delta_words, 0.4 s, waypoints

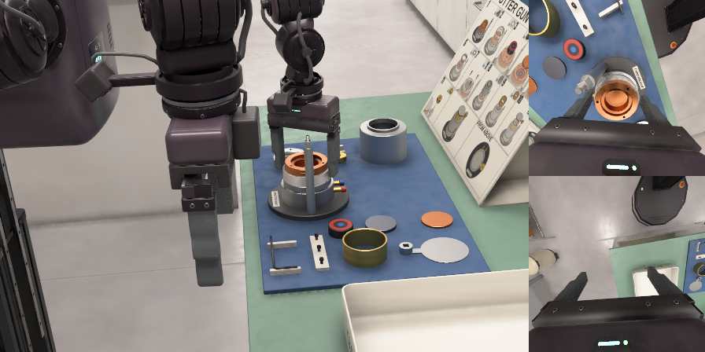R -68 358 616, 0 100 0, 4 0 100, 110. L 29 592 1232, 0 100 0, -88 0 47, 88. Base. Camera 672, -3 44 90, 100 7 0

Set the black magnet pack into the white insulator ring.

R right 0 tipaway 0 L up 24 near 1 tipaway 0 B500500500
